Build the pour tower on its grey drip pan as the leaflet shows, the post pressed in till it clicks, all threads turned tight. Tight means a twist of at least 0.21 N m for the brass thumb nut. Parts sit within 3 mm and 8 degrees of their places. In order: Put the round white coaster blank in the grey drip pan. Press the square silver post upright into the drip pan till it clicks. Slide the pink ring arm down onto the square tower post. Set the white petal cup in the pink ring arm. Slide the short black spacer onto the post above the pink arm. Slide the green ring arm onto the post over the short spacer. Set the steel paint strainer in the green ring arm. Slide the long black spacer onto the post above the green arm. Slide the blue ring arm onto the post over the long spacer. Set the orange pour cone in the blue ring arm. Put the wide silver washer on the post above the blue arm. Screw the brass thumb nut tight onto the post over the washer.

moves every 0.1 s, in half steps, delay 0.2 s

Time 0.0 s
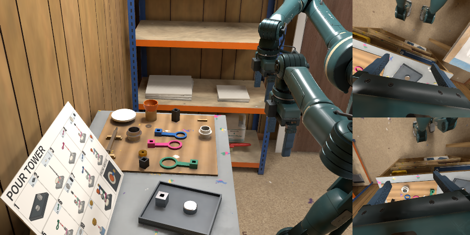C529 R572632534499600500510500400110e616566594 L569636462500600500510500401110e578591388

hold
B502500504
B506499514
B512498529
B517498543
B522498554
B526498562
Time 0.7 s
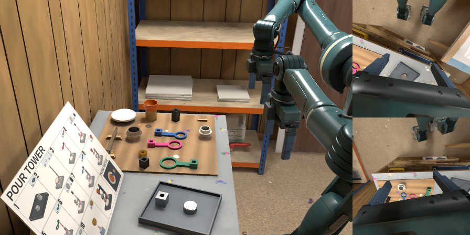C529 R565632529499600500516500401110e608566592 L567636457499600499516499401110e579591385

B529498568
B530498572
B530497574
B529497571
B527498564
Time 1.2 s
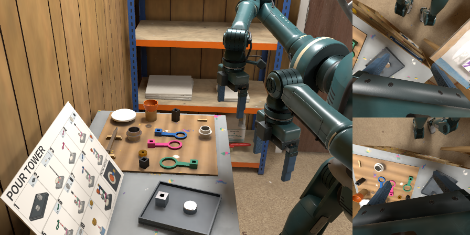C529 R539633503499600500540501408110e567566576 L558636433500600499540500409110e588591368

B523498555
B518498544
B512499532
B507500518
hold
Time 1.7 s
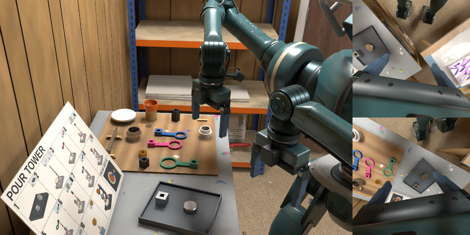C529 R522633477499600500558501419110e532566552 L556636412500600500559500419110e600591354

hold
hold
hold
hold
R488504516501510501500
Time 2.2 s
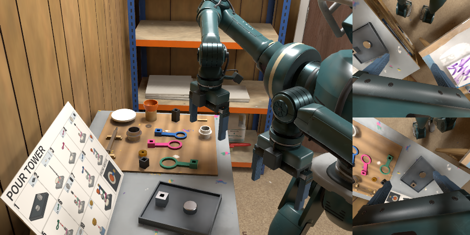C529 R521632474499600500560500420110e528566548 L557636411500600499560500420110e602591352

R476510535503520500500
R461514554503530500500
R450518568506538503500
R446518575507542504500
R445518577507544504500
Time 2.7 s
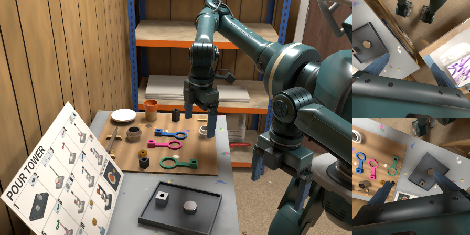C529 R515635483499600502545502411110e529573554 L556636411500600499561500420110e602591352

R447518571507540504500e497656524
R454518561506534503500e497654503
R458518557506534503500e508598500
R458516562507536504500e519540509
R448518577509542505500e526514519
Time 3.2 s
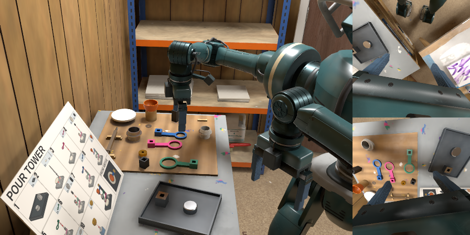C529 R501640502499600507509507401110e531608562 L556636411500600499561500420110e602591352

R435524593510550507500e528508520
R430524599509554508500e525502518
R430522596507554510500e517504511
R430522596509554511500e509502505
R428524597509554511500
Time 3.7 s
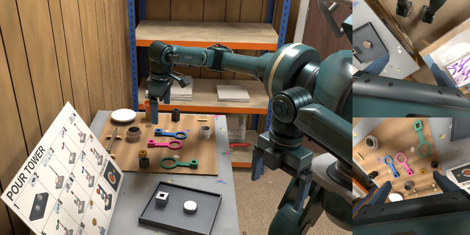C529 R486646524499599514466513407110e537614566 L556636411500600499561500420110e602591352

R428524597509554514500
R428524597509554514500
R430522596509554514500
R428522594508552515500
R428524594508552515500
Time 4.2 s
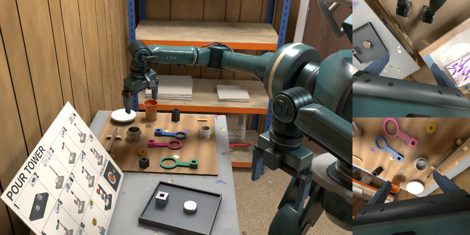C529 R467652550498598521423513437110e537613567 L556636411500600499561500420110e602591352

R431524594508552515500
R438520587508546515500
R446518575508538515500
R459518550505526513500
R473518526503516508500
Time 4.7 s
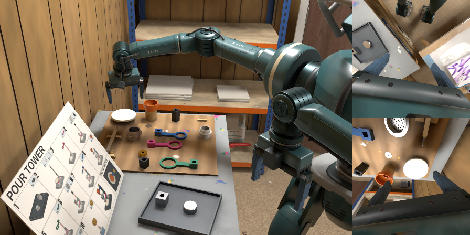C529 R450659575499596528402505479110e527596559 L556636411500600499561500420110e602591352

R483510512
hold
hold
hold
hold
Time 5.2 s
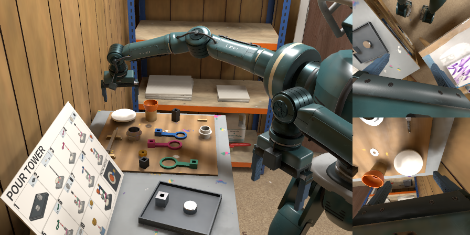C529 R445662580497595530401501489110e519594550 L556636411500600499561500420110e602591352

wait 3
R500502500
R501512501
R504524501
R504538501e497502492
R503546503501500501500e491506489
R503544503e490504485
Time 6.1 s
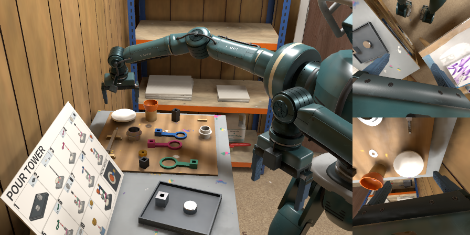C529 R446666580497595530401500489110e519595550 L556636411500600499561500420110e602591352

R506540500e482500478
R503526500e478490465
R500508503e484490474
Re497498494
hold
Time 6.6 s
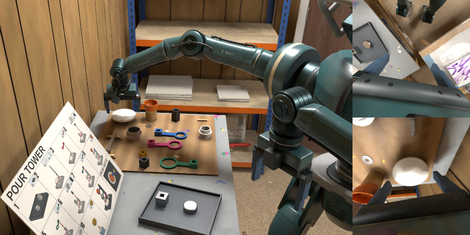C529 R447676581497595531401500489110e515594544 L556636411500600499561500420110e602591352

hold
R500504500
hold
hold
hold
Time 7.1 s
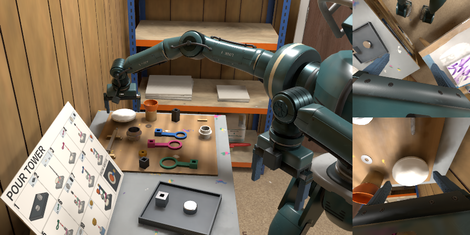C529 R447676581497595531401500489110e515594543 L556636411500600499561500420110e602591352

R500500500500500500460
R500500500500500500460
R500500500500500500460
R500500500500500500460
R500500500500500500460
R500500500500500500460
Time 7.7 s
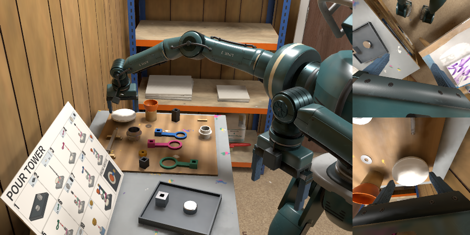C529 R447676581496595531401500489086e515595543 L556636411500600499561500420110e602591352

R500500500500500500460
R500500500500500500460
R500500500500500500460
R500500500500500500460
R500500500500500500464
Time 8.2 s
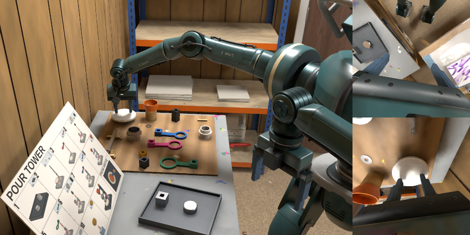C529 R447676581496595531401500489041e515595543 L556636411500600499561500420110e602591352

hold
hold
hold
hold
hold
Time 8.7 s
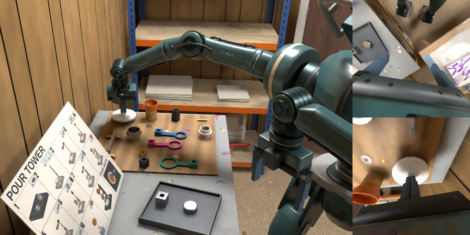C529 R447676581496595531401500489000e515595543 L556636411500600499561500420110e602591352

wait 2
R500500500500500500540
R500500500500500500540
R500500500500500500540
R500500500500500500540
R500500500500500500540
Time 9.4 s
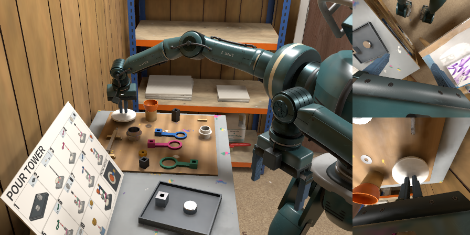C529 R447676581496595531401500489012e515595543 L556636411500600499561500420110e602591352

R500500500500500500540
R500500500500500500540
R500500500500500500540
R500500500500500500540
R500500500500500500540
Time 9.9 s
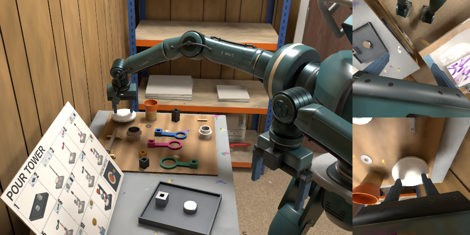C529 R447676581496595531401500489057e515595543 L556636411500600499561500420110e602591352

R500500500500500500540
hold
hold
hold
hold
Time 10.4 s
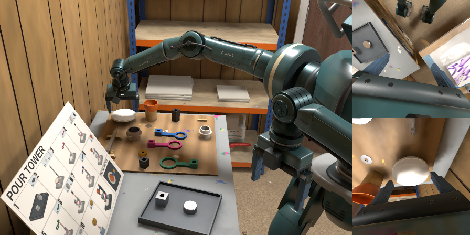C529 R447676581496595531401500489102e515595543 L556636411500600499561500420110e602591352

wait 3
R500504500 L500504500
R500516500e500514500 L500516500e500516500
R499530499e501528501 L500530500e500530500
R500532500e501532501 L500532500e500532500
R500522500e501520501 L500520500e500522500
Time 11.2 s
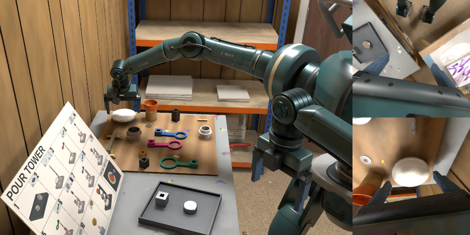C529 R447678581496595531401500489110e515596543 L556637411500600499561500420110e602592352

L500506500
hold
hold
hold
hold
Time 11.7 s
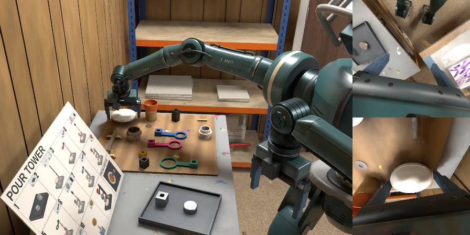C529 R447682581496595531401500489110e515601543 L556642411500600499561500420110e602597352

R500500500500500500460
R500500500500500500460
R500500500500500500460
R500500500500500500460
R500500500500500500490
R500500500500500500490
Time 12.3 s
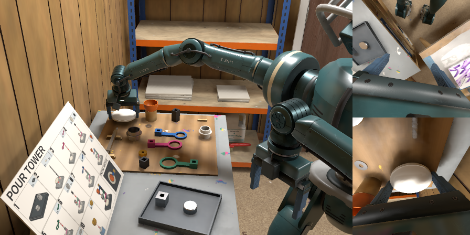C529 R447682581496595531401500489098e515601543 L556642411500600499561500420110e602597352

R500500500500500500490
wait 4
R501480499
R503460494500498500500
R509454470497486497500
R514458447494474492500
R520468423493462490500
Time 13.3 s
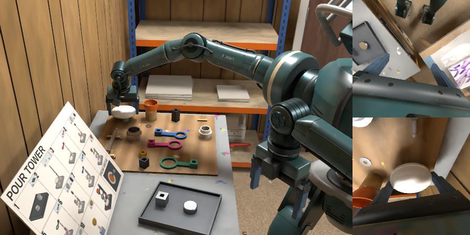C529 R447677580496595531401500487097e516597545 L556642411500600499561500420110e602597352

R528478403491452489500
R530482391490444488500e523448502
R531482387490442488500
R530482386488442489500
R530482386490442490500
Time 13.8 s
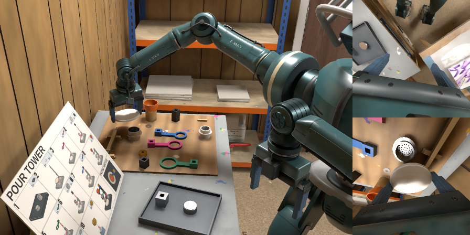C529 R454669556493597522416506447097e523582548 L557642411500600499561499420110e602597352

R533484388490444493500
R534486387488442495500
R537490390490440496500
R540494392491442497500e503488494
R546496395490442499500e500490492
